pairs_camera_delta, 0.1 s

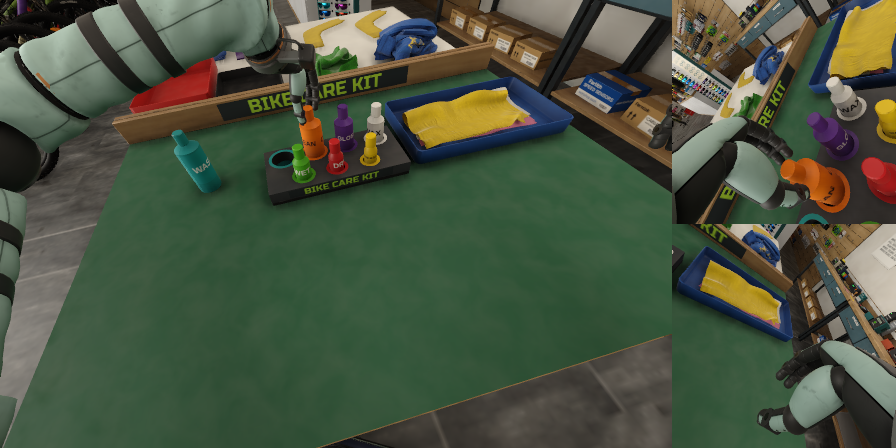R 346 -72 263, 8 61 79, 33 -76 55, 36, tips 13 15 105, 18 64 106, 3 64 105. L -50 -202 462, 10 60 79, -31 78 -55, 34, tips 12 -16 105, 18 -62 105, 4 -63 105. Base. Camera 356, -9 -60 -79

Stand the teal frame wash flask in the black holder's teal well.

R: position x=+0 y=+0 z=+0 grip=+1 thumb thumb_x=+0 thumb_y=+0 thumb_z=+0 index index_x=+0 index_y=-1 index_z=+0 middle middle_x=+0 middle_y=-1 middle_z=+0 | L: position x=-1 y=-2 z=-3 grip=+1 thumb thumb_x=+0 thumb_y=+0 thumb_z=+0 index index_x=+0 index_y=-1 index_z=+0 middle middle_x=+0 middle_y=+0 middle_z=+0 | base forward=+0 left=+0 turn_left=+0.0
